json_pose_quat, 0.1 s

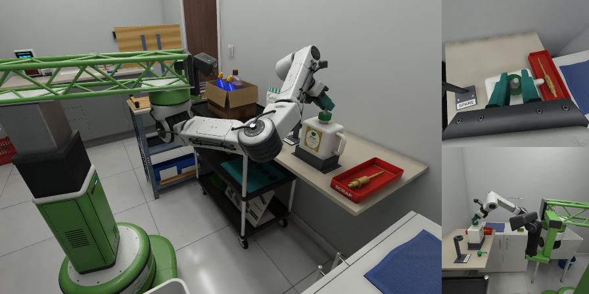R 905 -84 245, 74 -9 -66, 10 -96 25, 25. Base. Camera 327 -780 553, 19 84 -51, 97 -24 -3
{"arm": {"position": [0.905, -0.084, 0.245], "rotation": [0.093, 0.907, 0.098, 0.399], "gripper": 0.025}, "base": [0.000, 0.000, 0.000]}

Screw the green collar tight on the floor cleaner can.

{"arm": {"position": [0.905, -0.084, 0.244], "rotation": [0.151, 0.889, 0.307, 0.304], "gripper": 0.060}}
